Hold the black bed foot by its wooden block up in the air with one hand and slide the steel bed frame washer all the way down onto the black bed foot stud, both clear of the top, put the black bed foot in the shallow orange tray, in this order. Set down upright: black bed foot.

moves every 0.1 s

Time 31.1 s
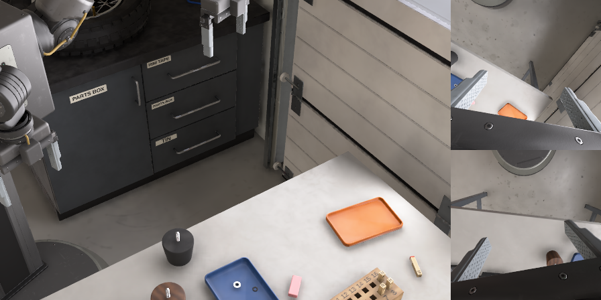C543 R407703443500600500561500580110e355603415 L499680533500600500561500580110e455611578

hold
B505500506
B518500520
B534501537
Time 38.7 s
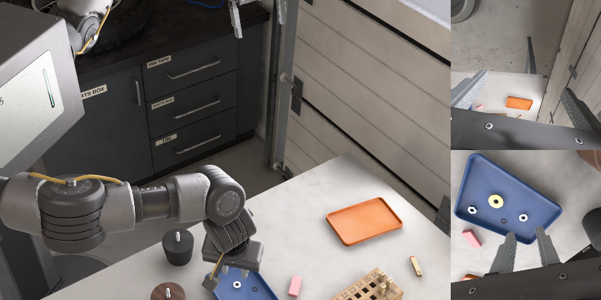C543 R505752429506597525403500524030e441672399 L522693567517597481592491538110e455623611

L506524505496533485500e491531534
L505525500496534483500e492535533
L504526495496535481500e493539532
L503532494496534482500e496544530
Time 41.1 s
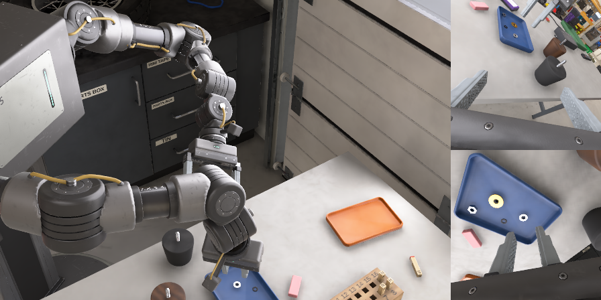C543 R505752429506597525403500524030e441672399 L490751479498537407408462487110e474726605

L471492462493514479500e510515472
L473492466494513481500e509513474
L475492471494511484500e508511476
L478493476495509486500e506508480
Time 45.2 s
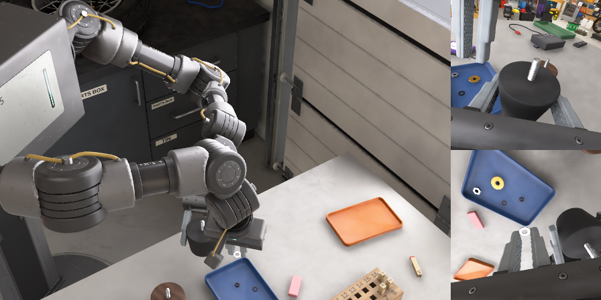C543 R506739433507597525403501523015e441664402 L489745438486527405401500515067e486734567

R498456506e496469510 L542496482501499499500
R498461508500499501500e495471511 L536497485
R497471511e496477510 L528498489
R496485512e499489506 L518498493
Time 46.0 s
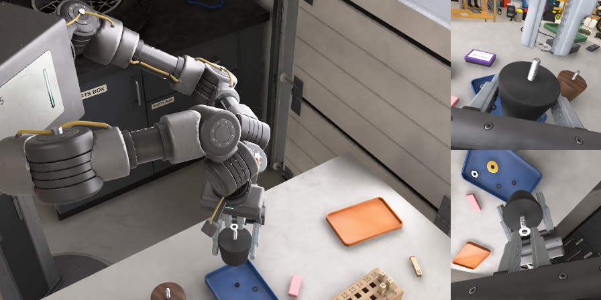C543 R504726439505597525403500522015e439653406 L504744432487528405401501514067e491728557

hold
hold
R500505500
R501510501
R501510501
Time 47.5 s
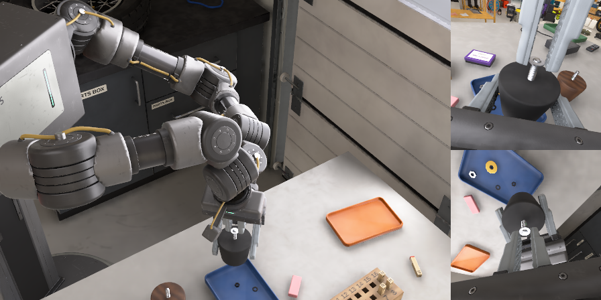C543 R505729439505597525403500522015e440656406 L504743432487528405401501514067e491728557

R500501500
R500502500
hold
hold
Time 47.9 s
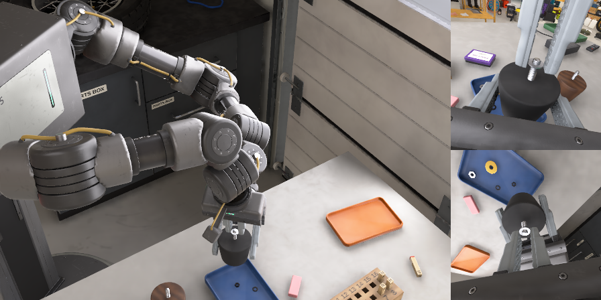C543 R505730439505597525403500522015e440656406 L504744432487528405401501514067e491728557

hold
R499500500
R499502500
R500505500
R500507500
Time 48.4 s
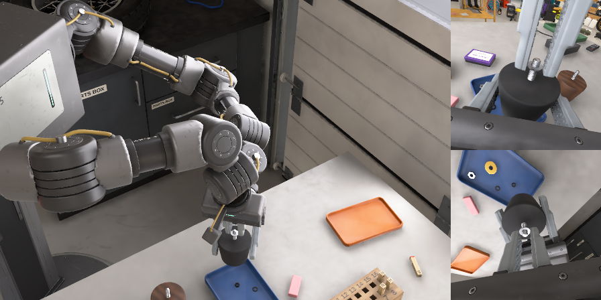C543 R505731439505597525403500522015e440657406 L504744432487528405401501514067e491728557

R500508500
R499508500
R499507500
R500504500
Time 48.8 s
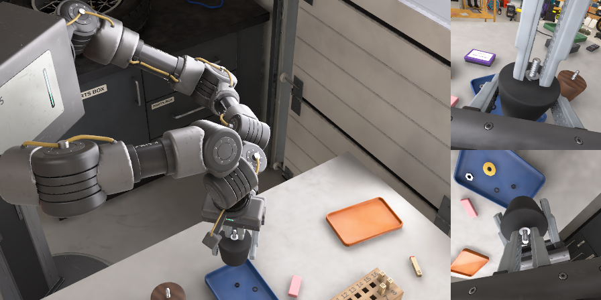C543 R505734439505597525403500522015e440659405 L504744432487528405401501514067e491728557

R500502500
hold
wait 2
R500500500500500500513
hold
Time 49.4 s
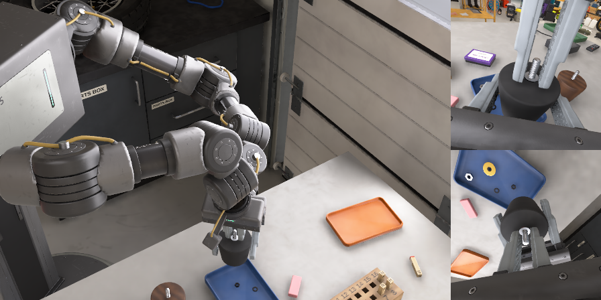C543 R505735439505597525403500522015e441659405 L504744432487528405401501514067e491728557

hold
hold
hold
hold
R499492500
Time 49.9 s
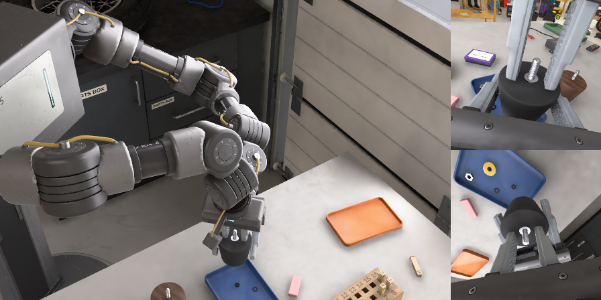C543 R505735439505597525403500522028e441659405 L504744432487528405401501514067e491728557

R499479500
R498468494
R495466483
R492471469e486477485 L507500503500499500500
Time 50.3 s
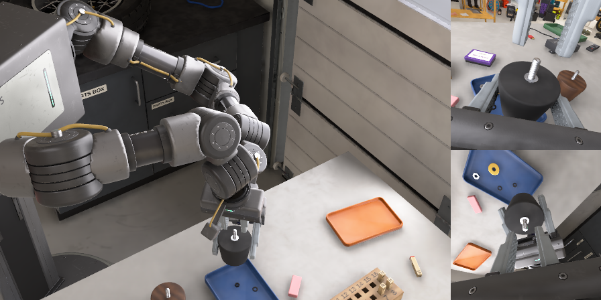C543 R504725436506597525403500522028e439653405 L504744432487528405401501514067e491728557

R489480458e483479478 L521500509500496500500
R489487456e484484478 L536501516500493500500
R491491465 L547501522499491500500
R495494478 L553501525499490500500
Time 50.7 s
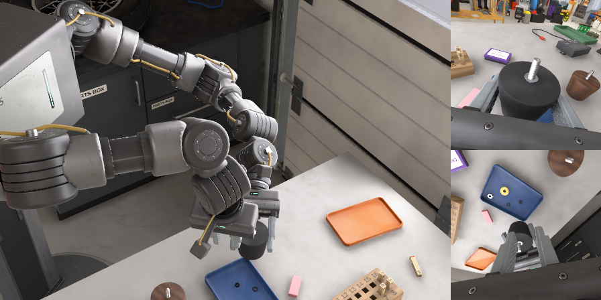C543 R500718421506597525403500522028e433646397 L516744438494528404400501506067e492727561

L555501526500489500500
L556501526500489500500
L556501525500489500500
L556501526500489500500
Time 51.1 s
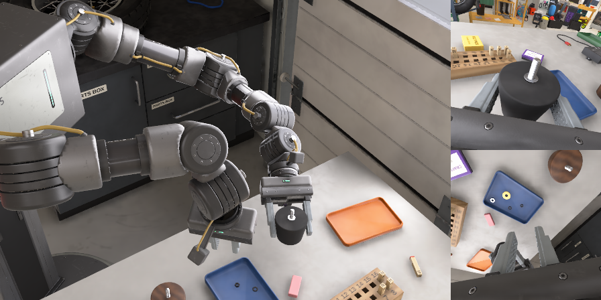C543 R500718418505597525403500522028e432646396 L538745448508528404400500492067e493724565

L555501526500489500500
L555502526500489500500
L555501525500489500500
L555502526500489500500
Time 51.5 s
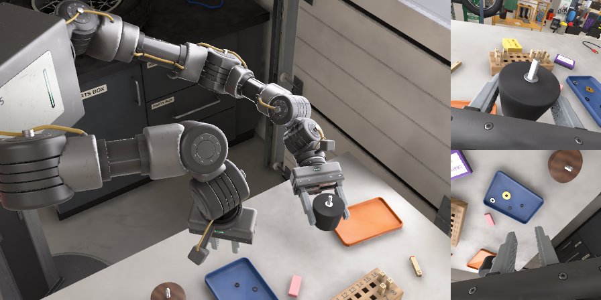C543 R500718419505597525403500522028e432646396 L560746459522527406403500477067e495720564

L555501526500488500500
L552504525500489500500
L546509522500490500500
L533516516500493500500
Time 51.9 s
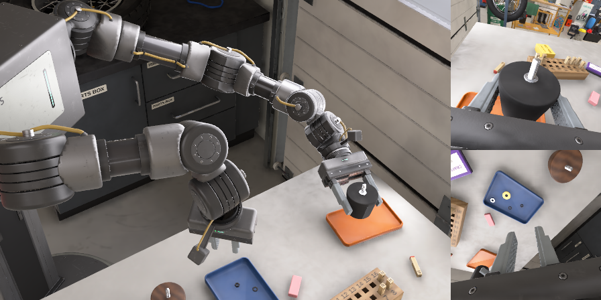C543 R500718419505597525403500522028e432646396 L580747469535527410407500464067e498715556

R499499499 L517521507
L505519502
L500511500
L499503500
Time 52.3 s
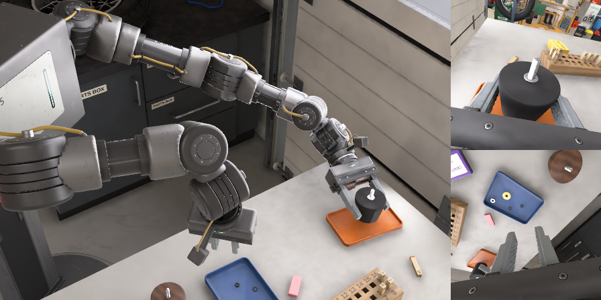C543 R500718418505597525403500522028e432646396 L584754471538527411408500461067e498714549

hold
hold
R500500500 L498508499
L497515498
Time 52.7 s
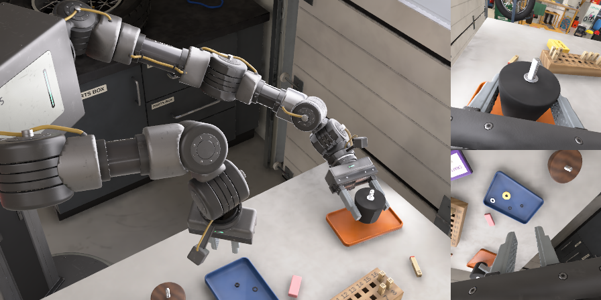C543 R500718418505597525403500522028e432646396 L584755471538527411408500461067e498715549

L497517498
L499511498501499499500
L500505500
hold
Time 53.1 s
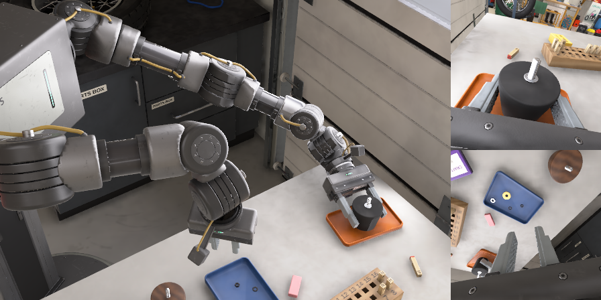C543 R500718418505597525403500522028e432646396 L584760470538527412408501460067e497717546

hold
hold
L500501500500500500531
hold
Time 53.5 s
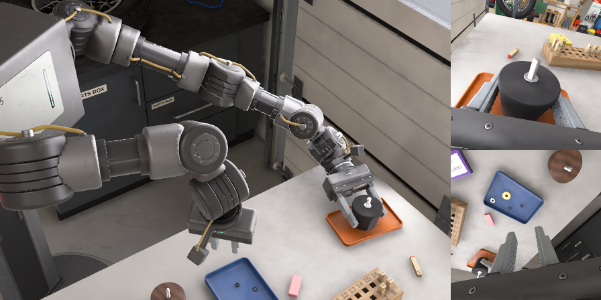C543 R500718418505597525403500522028e432646396 L583760470538527412408500460076e497717546

hold
hold
hold
hold
L499499501
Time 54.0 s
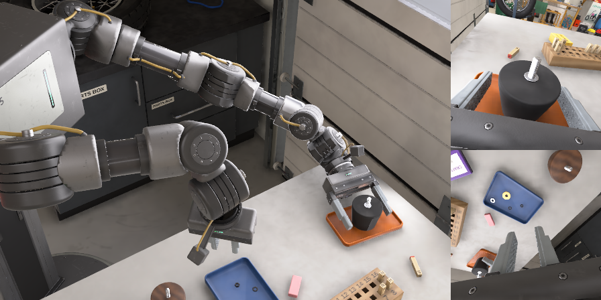C543 R500718418505597525403500522028e432646396 L583760470538527412408501460098e497717546

L496495510
L491490521
L488483531
L486476534
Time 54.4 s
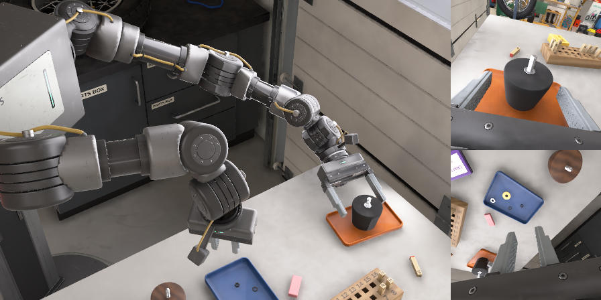C543 R500718418505597525403500522028e432646396 L580756478539528412408501460098e495720560

L486469531
L487466526
L491470519
L493477514
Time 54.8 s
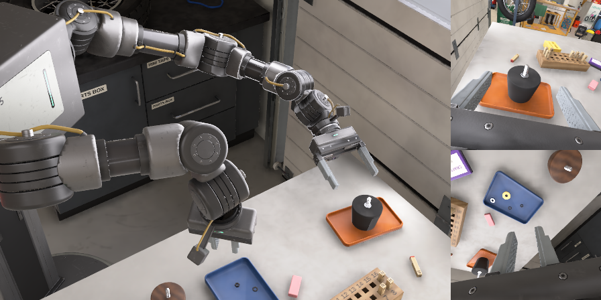C543 R500718418505597525403500522028e432646396 L576744488539528412408501460098e493717578

L496487508
L499494503
hold
hold
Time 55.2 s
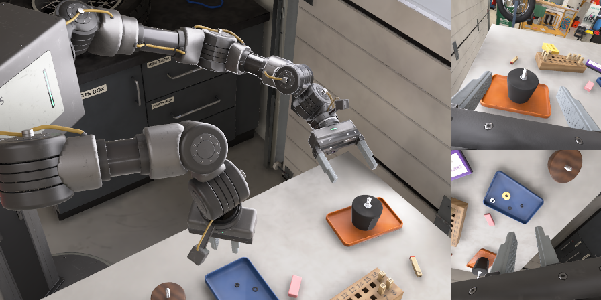C543 R500718418505597525403500522028e432646396 L575741489538527412408501460098e492716581

hold
hold
hold
hold
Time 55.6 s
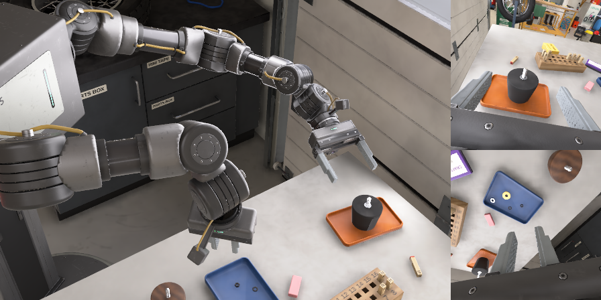C543 R500718418505597525403500522028e432646396 L575741489538527412408501460098e492716581

hold
hold
hold
hold
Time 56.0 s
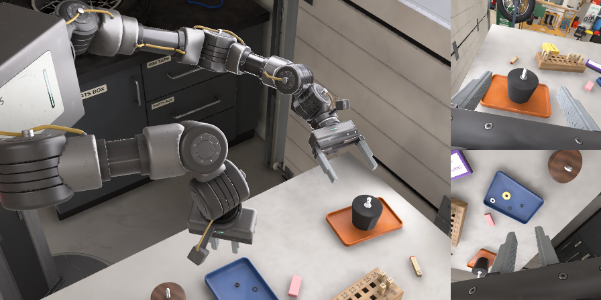C543 R500718418505597525403500522028e432646396 L575741489538527412408501460098e492716581

done
